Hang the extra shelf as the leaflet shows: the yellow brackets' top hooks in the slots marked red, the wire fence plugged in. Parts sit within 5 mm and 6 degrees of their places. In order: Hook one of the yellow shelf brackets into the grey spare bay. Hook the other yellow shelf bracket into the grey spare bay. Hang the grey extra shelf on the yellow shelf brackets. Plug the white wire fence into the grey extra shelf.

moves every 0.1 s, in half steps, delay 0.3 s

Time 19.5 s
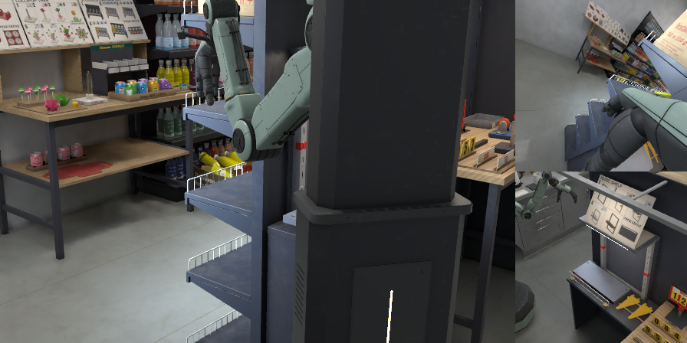C516 R465576682500600500478500598115t519487648i527625649m505626650r484626645e499588609

hold
R487506490502494500500t500503501i500496501m500496500r500496500
R466514478504486500500t500507501i500493501m500493500r500493500
R448524464508476503500t500510501i500490501m500490500r500490500
R433528452510470503500t500511500i500490500m500489500r500490500
R428532443509468505500t500510500i500490500m500489500r500489500
R426532441509466505500t500511500i500490500m500489500r500489500
R429532437509466507500t500511500i500490500m500489500r500489500
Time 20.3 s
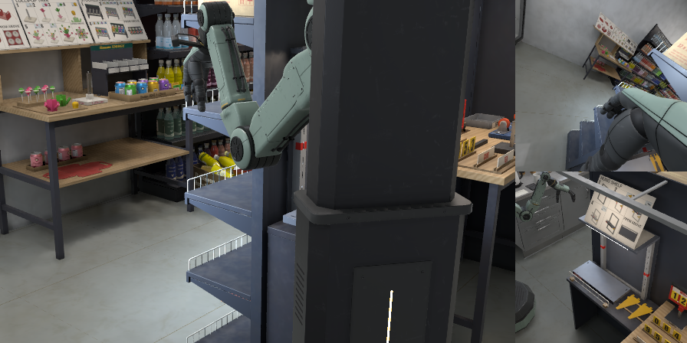C516 R456580676499600504466496594101t520496649i527616650m505617650r484618645e498592605

R429532433509468509500t500512500i500490500m500489500r500489500
R431530432509468509500t500511500i500490500m500489500r500489500
R434528430509468509500t500510500i500490500m500489500r500489500
R438526426509470509500t500509500i500489500m500489500r500489500
R440526425509470511500t500509500i500489500m500489500r500489500
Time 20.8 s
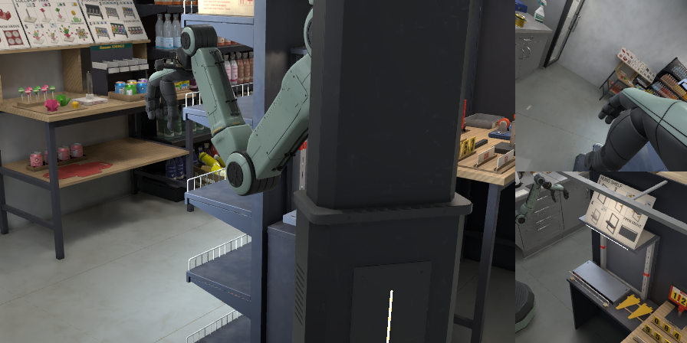C516 R434589657490599513437483576065t520514649i527598650m505598650r484599645e497604588

R443524423507472513500t500509500i500489500m500489500r500489500
R445524421507472513500t500510500i500489500m500489500r500489500
R447522417507472513500t500510500i500493500m500495500r500495500
R449522416507472513500t500505500i500494500m500495500r500495500
R454520414505472513500t500507498i500493498m500497499
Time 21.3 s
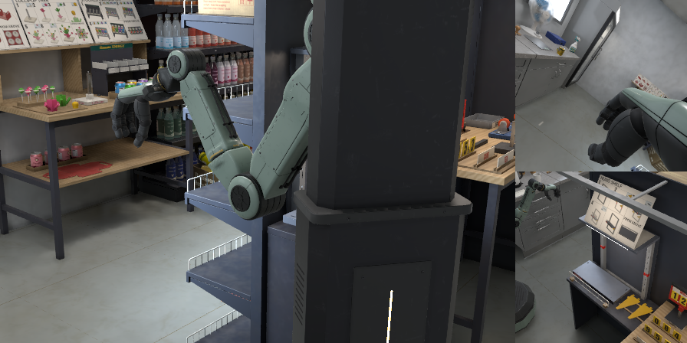C516 R418595638478596516422472556037t519527649i527583650m505583650r484583646e499611577

R456520412504474515500t500501500i500498500m500498500r500498500
R460518413504474515500i500499500r500499500
R462516409504474515500t501507498i500497499m500498499
R465516407504476517500t500501500i500501500m500499500
R469516408502476518500t500501500
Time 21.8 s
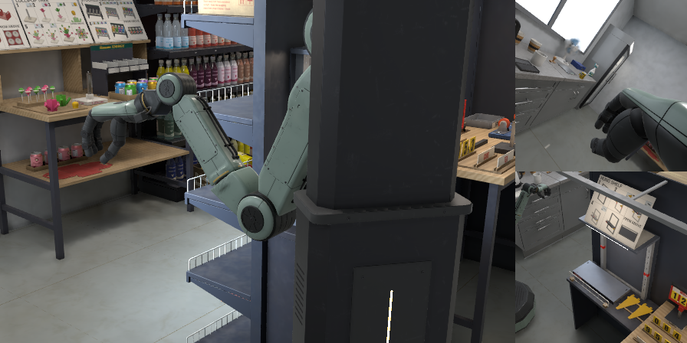C516 R403601612461591514414459530021t519535649i527575650m505576650r484577646e505618562

R473514406502478516500
R477512407500478516500
R481510419500480516500
R485508438500486514500
R492504461499490508500
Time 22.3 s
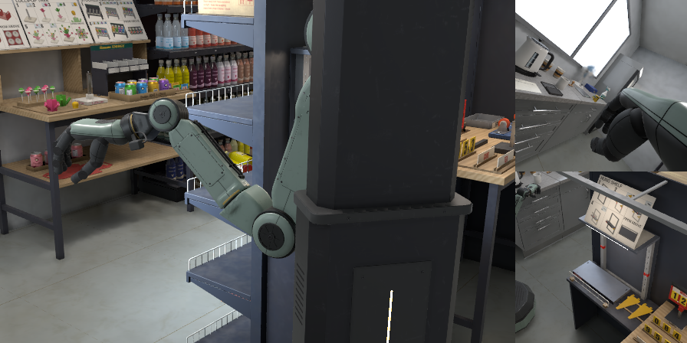C516 R394604586446584507417445510019t520537648i527576650m505575650r484576646e513622551

R498502484
hold
hold
R500500502
B500500499
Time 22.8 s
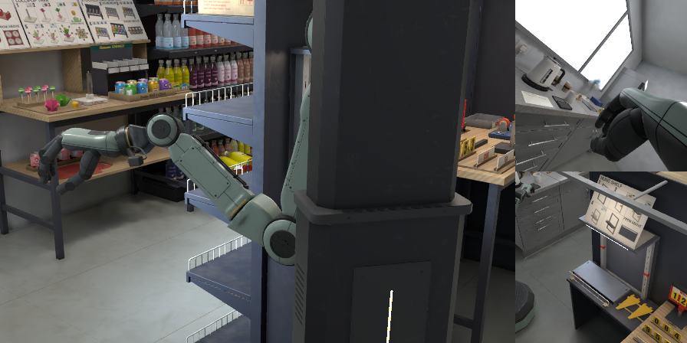C516 R392605576440580503420440503019t520537648i527576650m505575650r484576646e517623548

B500500495
B500500490
B500500486
B500500481
B500500476
B500500472
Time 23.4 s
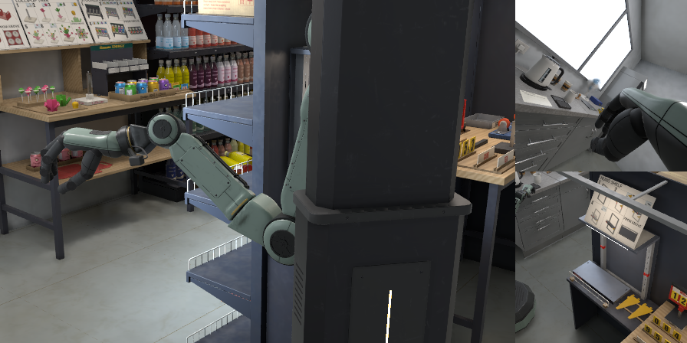C516 R393605579440580503420440505019t520537648i527576650m505575650r484576646e517623549

R502500502 B500500468
B500500464
B500500460
B500500456
B500500453
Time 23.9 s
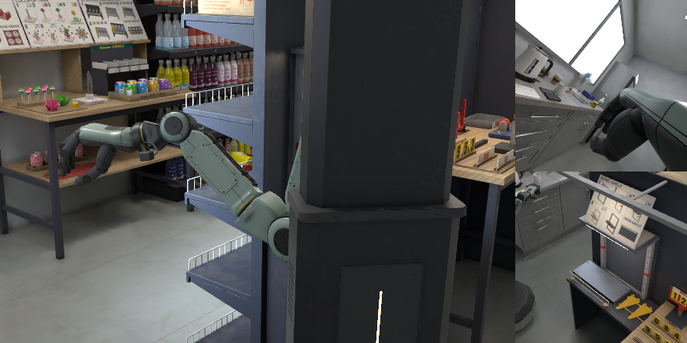C516 R400605595441580510421440513019t520537648i527576650m505575650r484576646e521623552

B500500450
B500500446
B500500443
R500498502500502500500 B500500440
B500500438
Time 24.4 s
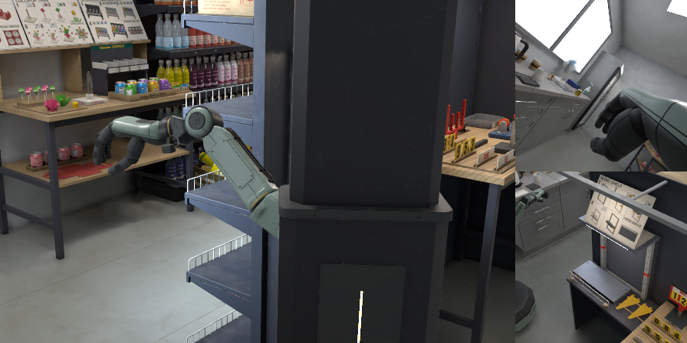C516 R416605619443580520425440527019t520537648i527576650m505575650r484576646e527623555

R500500500 B500500436
B500500434
R502500498 B500500433
B500500431
B500500430
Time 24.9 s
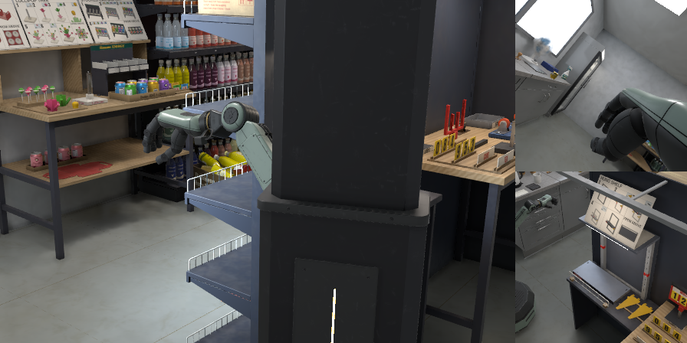C516 R439605643449580532432440543019t520537648i527576650m505575650r484576646e534623557

B500500430
B500500429
B500500430
B500500430
B500500430
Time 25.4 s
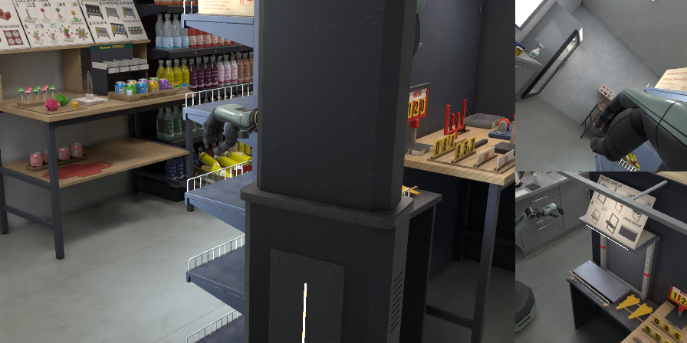C516 R475605665459580544446440559019t520537648i527576650m505575650r484576646e544623557

B500500431
B500500433
B500500434
B500500436
R500500500 B500500438
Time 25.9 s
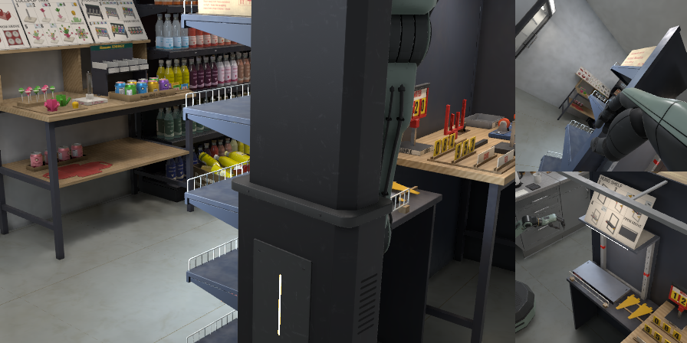C516 R520605678474580554466440572019t520537648i527576650m505575650r484576646e555623554

B500500440
B500500443
B500500446
B500500450
B500500453
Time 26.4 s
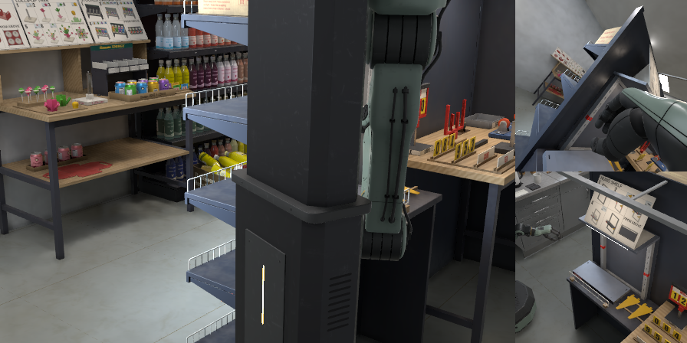C516 R555605679486580558482440578019t520537648i527576650m505575650r484576646e562623551

B500500456
R498500500 B500500460
B500500464
B500500468
B500500473
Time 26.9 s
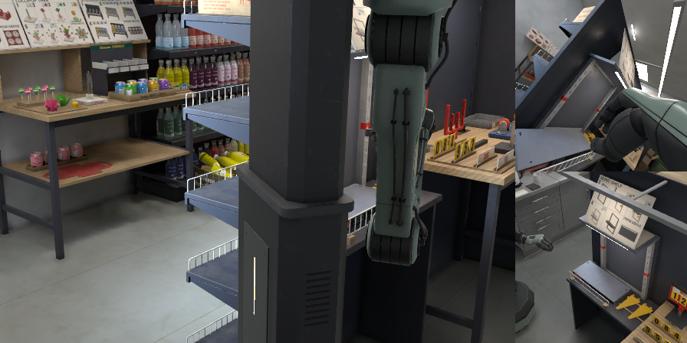C516 R587605672498580560498440580019t520537648i527576650m505575650r484576646e568623545

B500500477
B500500481
R500500502 B500500486
R498500502500498500500 B500500491
hold
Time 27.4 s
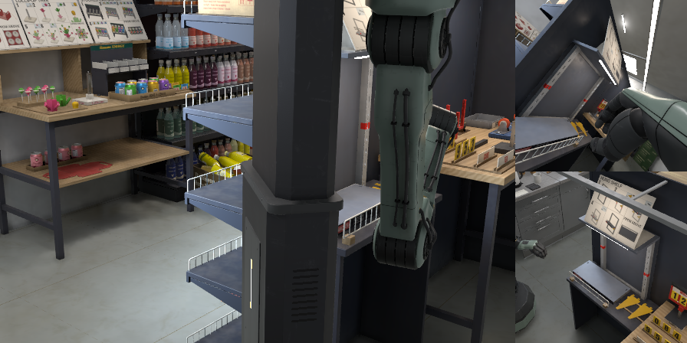C516 R602605667504580560506440580019t520537648i527576650m505575650r484576646e570623543

B501500499
B504500502
B508500505
B512500508
B517500511
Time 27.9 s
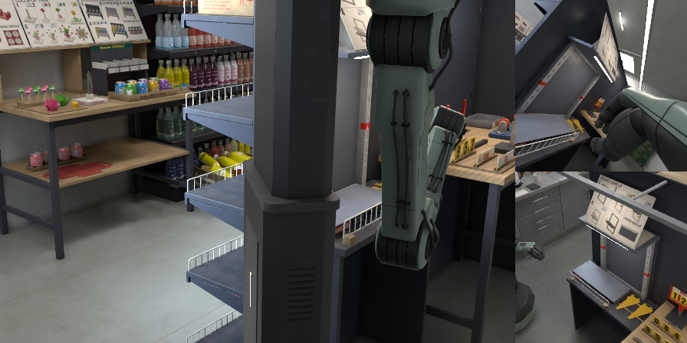C516 R606605665506580560508440579019t520537648i527576650m505575650r484576646e571623542

B521500513
B524500515
B528501517
B532501520
B535501520
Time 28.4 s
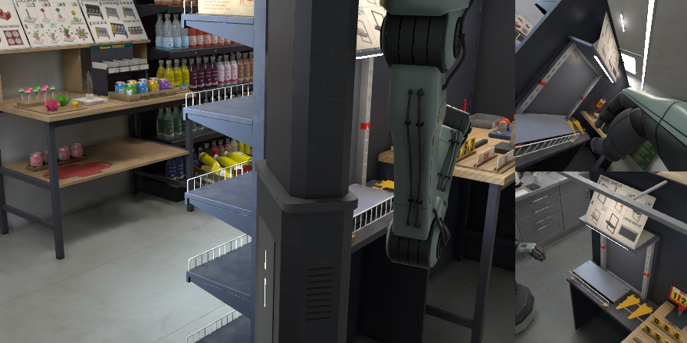C516 R609605669504580560506440580019t520537648i527576650m505575650r484576646e578623544

B538501521
R500500500 B542501524
B546501528
B550502531
B552502531
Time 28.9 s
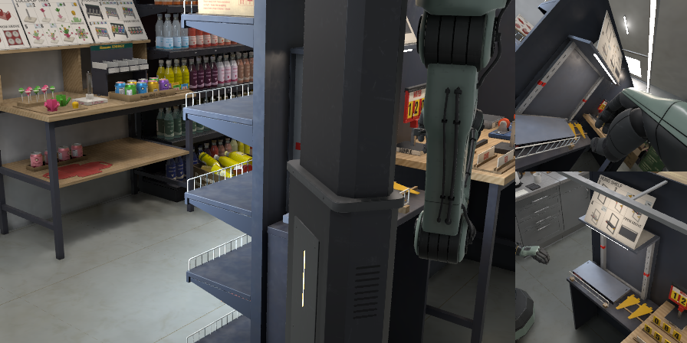C516 R616605677500580560500440580019t520537648i527576650m505575650r484576646e593623551

B553502529
B555502531
B557502532
B560502534
B561502535
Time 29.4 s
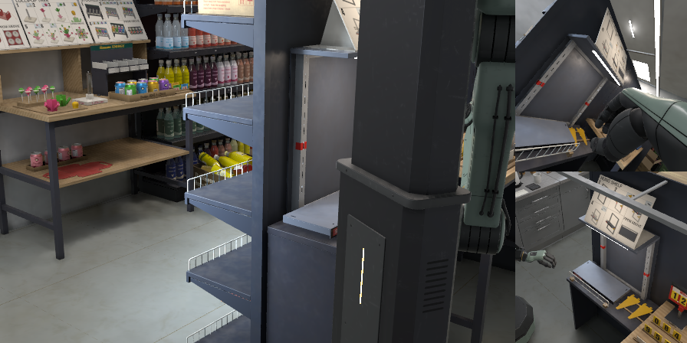C516 R624605690493580560491440579019t520537648i527576650m505575650r484576646e616623562

B562502537
B564502538
B565502538
R500500502 B566503539
B567503540
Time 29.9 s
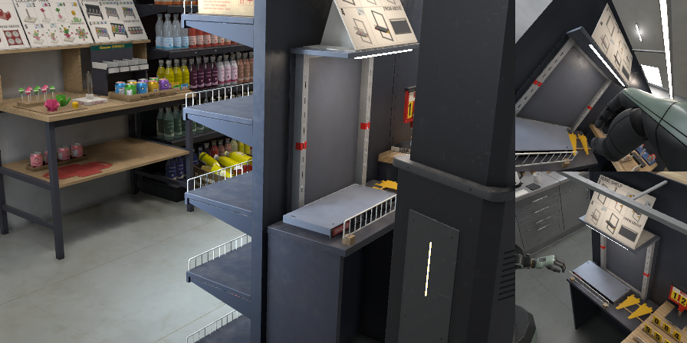C516 R633605709484580558479440577019t520537648i527576650m505575650r484576646e647623584

B567503538
B567503538
B567503538
B566502538
B566502538
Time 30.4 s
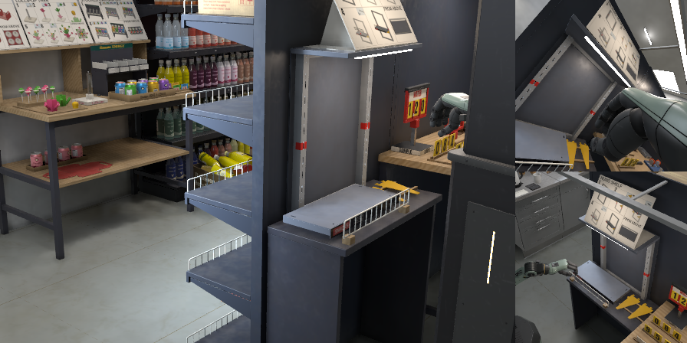C516 R638605729475580555467440573019t520537648i527576650m505575650r484576646e672623608

B565503539
B563503538
B562502535
B560502533
B558502534
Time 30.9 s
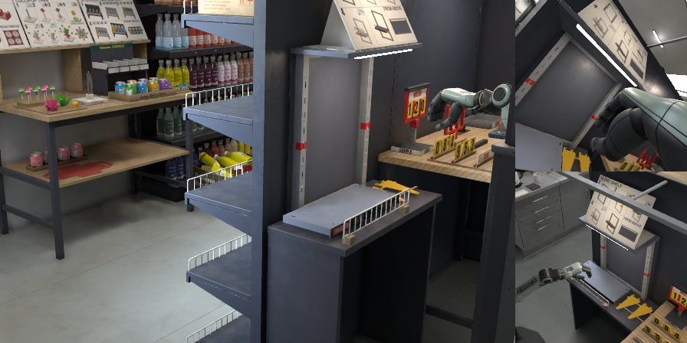C516 R641605748468580551458440568019t520537648i527576650m505575650r484576646e689623629

B556502533
B554502532
B551502530
B549502528
B546502526
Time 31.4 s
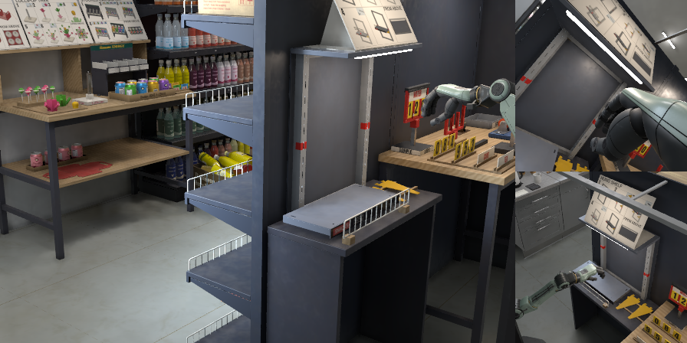C516 R641605769461580546448440561019t520537648i527576650m505575650r484576646e707623661

B543501523
B539501520
B536501520
B532501518
R502500500 B529501515
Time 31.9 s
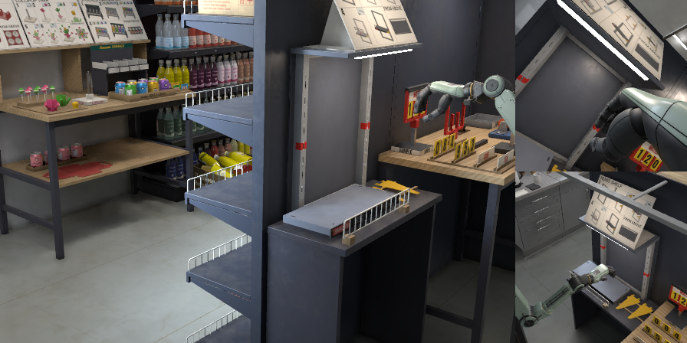C516 R640605782457580541442440555019t520537648i527576650m505575650r484576646e715623678

B525501513
R500500498 B521501510
B517500508
B513500506
B509500505
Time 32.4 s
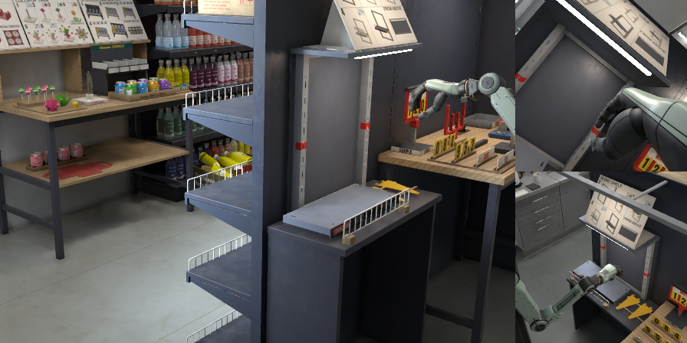C516 R638605792453580538438440551019t520537648i527576650m505575650r484576646e720623694

B506500504
hold
hold
hold
hold
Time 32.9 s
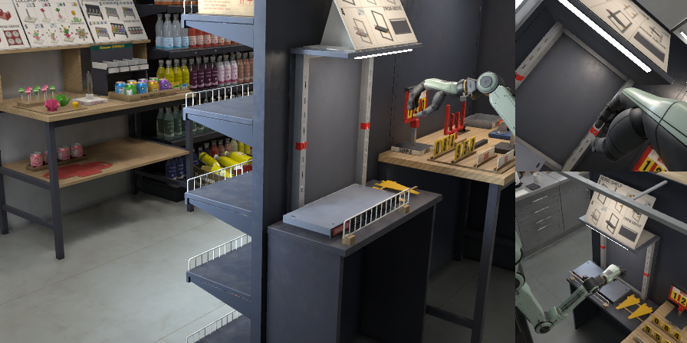C516 R638605796453580537438440550019t520537648i527576650m505575650r484576646e722623700

hold
hold
hold
R500502500
R500510500e500510500
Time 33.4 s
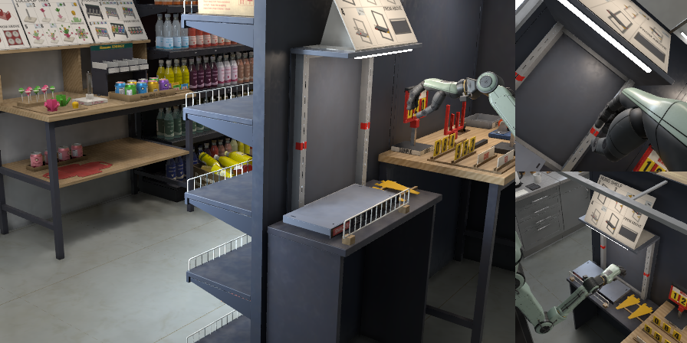C516 R637605796453580537437440550019t520537648i527576650m505575650r484576646e722623700

R500520500e500522500
R500528500e500530500
R500534500e500536500
R502544500e502540498
R502550500e503542494
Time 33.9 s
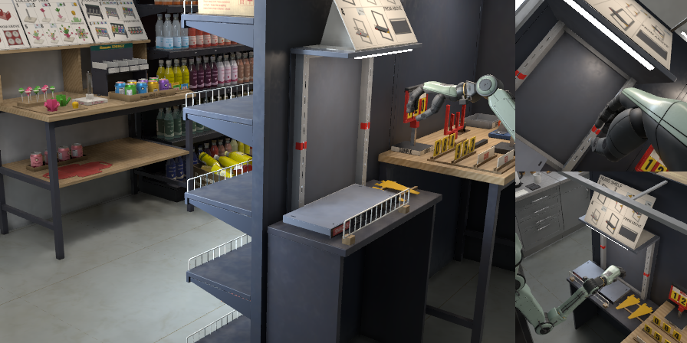C516 R637608796453580537437440550019t520537648i527576650m505575650r484576646e722625700

R500548500e502542496
R500544500e500542498
R500540500e500542500
R500540500e500540500
R500536500e500540502
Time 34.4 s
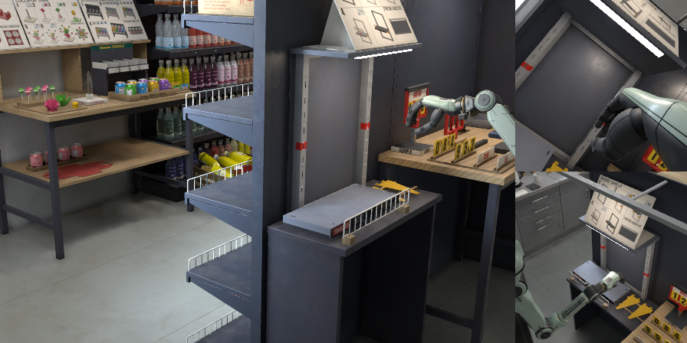C516 R637622796453580537437440550019t520537648i527576650m505575650r484576646e722638699

R500538500e500540502
R500538500e500540502
R500542500e500540500
R500540500e500540500
R500538500e500540502
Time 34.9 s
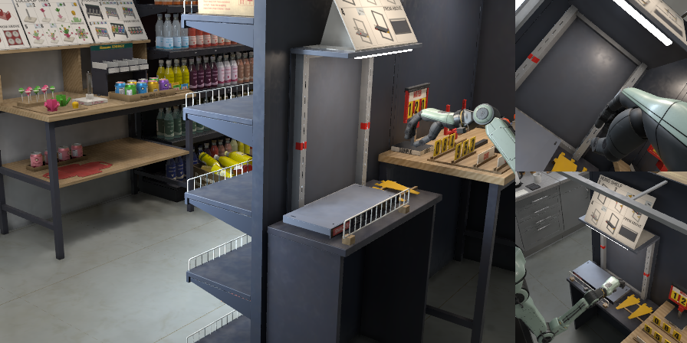C516 R637632796453580537437440550019t520537648i527576650m505575650r484576646e722647699

R500540500e500540500
R500540500e500540500
R500540500e500540500
R502538500e500540500
R502540500e500540500
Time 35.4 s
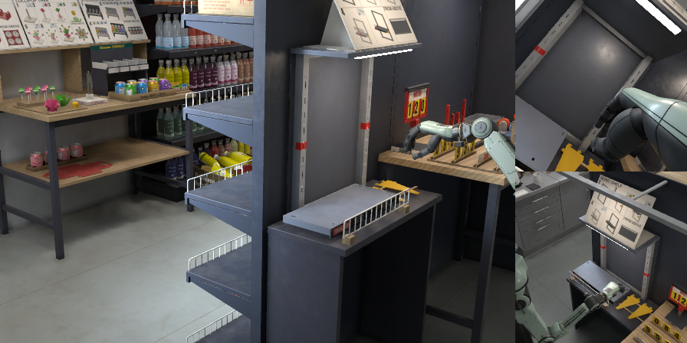C516 R637643796453580537437440550019t520537648i527576650m505575650r484576646e722658699

R500540500e500540500
R500540500e500540500
R500538500e500540500
R500540500e500540500
R500540500e500540500
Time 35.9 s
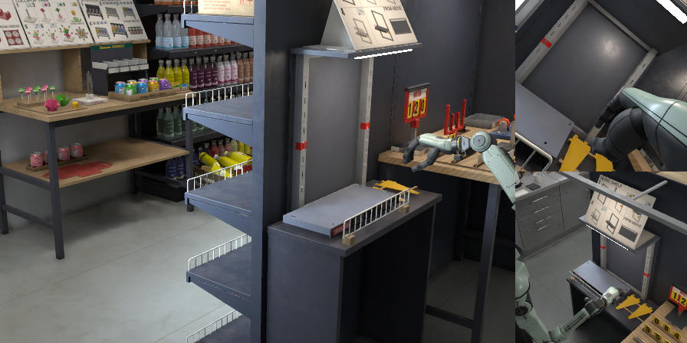C516 R637654796453580537437440550019t520537648i527576650m505575650r484576646e722670699

R500538500e500540502
R500538500e500540502
R500538500e500540500
R500534500e498540502
R500526500e497538506
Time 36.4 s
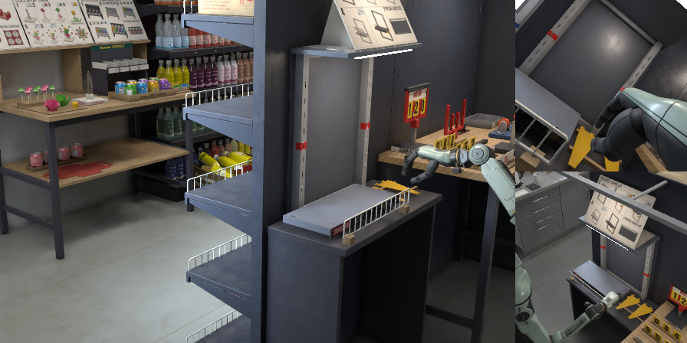C516 R637666796453580537437440550019t520537648i527576650m505575650r484576646e722683699

R500518500e498526504
R500510500e500512502
hold
hold
R500506498
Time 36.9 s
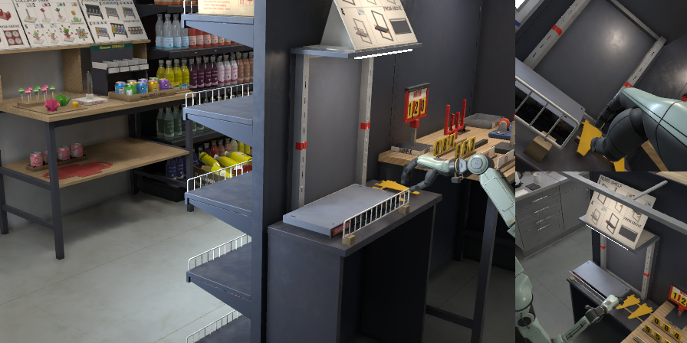C516 R637673796453580537437440550019t520537648i527576650m505575650r484576646e722691700

R498526496505500507500
R497546494512502516500
R497554494516502520500
R497550494516500520500
R496534500514500516500
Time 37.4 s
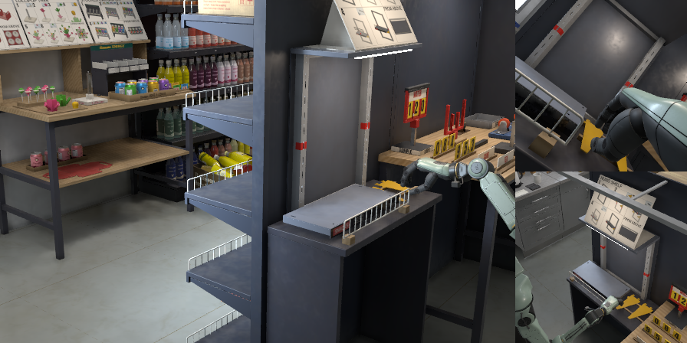C516 R637676795450577539440436548019t520537648i527576650m505575650r484576646e723691698

R493518505511502513500
R491508507509500513500
R491506507509500511500
R489504507509500511500
R489504507509500511500
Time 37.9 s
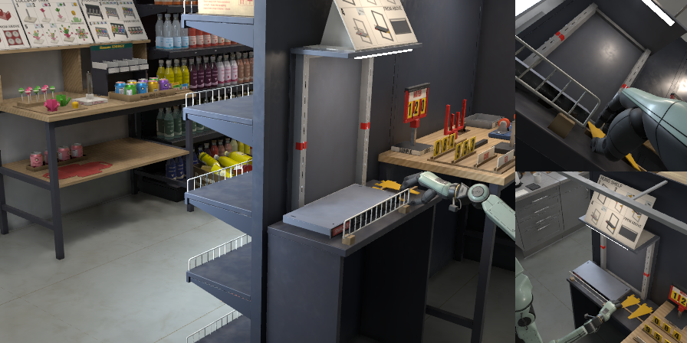C516 R635685796439562549452421539019t520537648i527576650m505575650r484576646e729693687

R487504507511500511500t499499501
R487504509509500511500t499498501
R487504511507500509500
R485502510505500507500t500496501
R485502508504500504500
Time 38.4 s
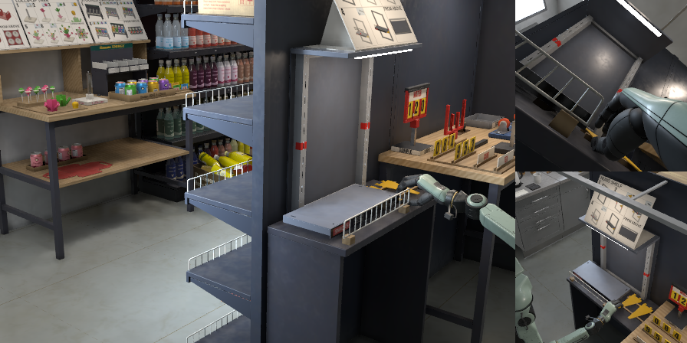C516 R632685798433551554460414532018t520539648i527576650m505575650r484576646e729693688

R485502508504500504500t500495501
R485494510
R485484508502500502500
R487472507504500502500t499496500
R489466509504500502500t500501499
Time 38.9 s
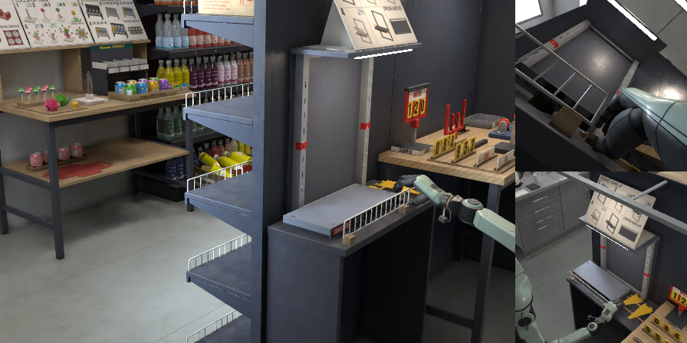C516 R628684801431546556465411529019t520537649i527576650m505575650r484576646e726692691

R486466513t500502499
R482466516t500504499
R482470514496498498500
R486476513495498493500t500503500
R488478513493500491500t500503500
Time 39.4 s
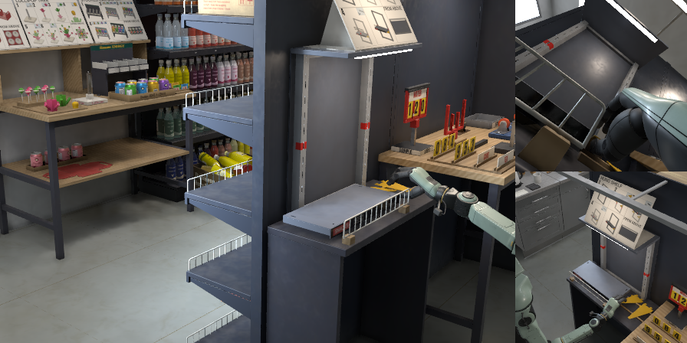C516 R625677803430543557466410527022t519534649i527576650m505575650r484576646e724692694

R484478514493500491500
R480474518491500489500
R477472522487500486500
R475470525486500482500
R470468529486502480500
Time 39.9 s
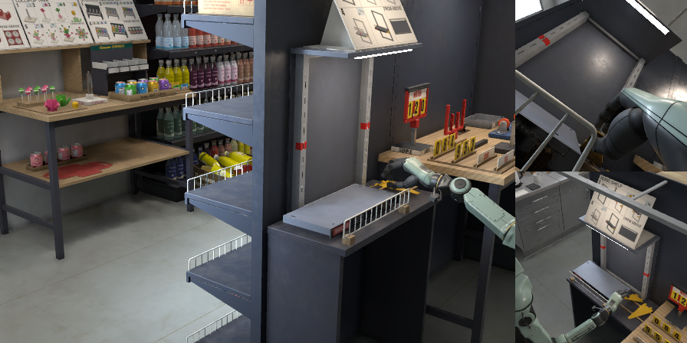C516 R619670808434553553459415533019t520537649i527576650m505575650r484576646e718690702

R468472531486502480500
R468480531486500482500
R470488531486500484500
R473492527487500486500
R482496518493500491500t500500499
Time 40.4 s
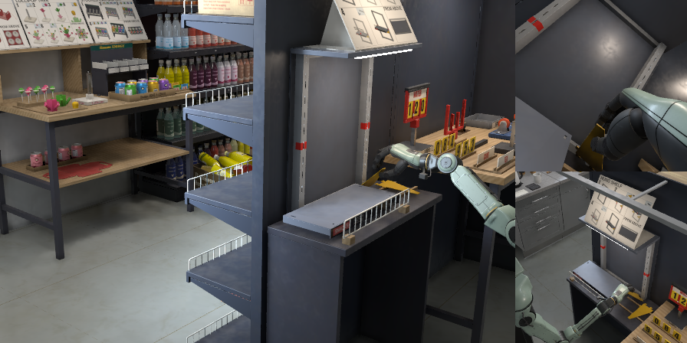C516 R613664814443569546447427543019t520537649i527576650m505575650r484576646e710685714

R493498505498500496500
R500498500
hold
Rt500500501
R498504502502504500500
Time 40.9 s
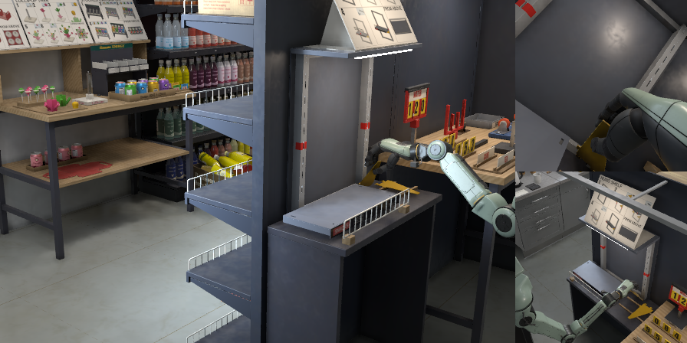C516 R608663819450576540440436548020t520537648i527576650m505575650r484576646e702679723

R498508504504510498500
R497510506504514498500t500501500
R497510506506516499500
R497512508506516499500
R495512505506516499500t500502499
R497512506506516499500
